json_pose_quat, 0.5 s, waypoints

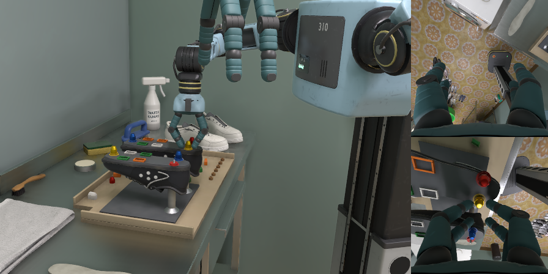R 361 -203 1078, 3 9 -100, -96 27 0, 21, tips 18 -19 131, 19 19 131, -19 18 131, -19 -19 131. L 430 388 1361, 0 0 -100, 0 -100 0, 112, tips 19 66 131, 19 -66 131, -19 -66 131, -19 66 131. Base. Camera 574 853 1413, -23 -93 -28, -97 23 3
{"right": {"position": [0.361, -0.203, 1.078], "rotation": [0.036, -0.605, 0.795, 0.026], "gripper": 0.021, "thumb": [0.018, -0.019, 0.131], "index": [0.019, 0.019, 0.131], "middle": [-0.019, 0.018, 0.131], "ring": [-0.019, -0.019, 0.131]}, "left": {"position": [0.430, 0.388, 1.361], "rotation": [0.000, 1.000, 0.001, -0.001], "gripper": 0.112, "thumb": [0.019, 0.066, 0.131], "index": [0.019, -0.066, 0.131], "middle": [-0.019, -0.066, 0.131], "ring": [-0.019, 0.066, 0.131]}, "base": [0.000, 0.000, 0.000]}

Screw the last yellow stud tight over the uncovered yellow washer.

{"right": {"position": [0.346, -0.204, 1.074], "rotation": [0.021, -0.880, 0.473, 0.039], "gripper": 0.020, "thumb": [0.018, -0.018, 0.131], "index": [0.019, 0.018, 0.131], "middle": [-0.019, 0.019, 0.131]}}
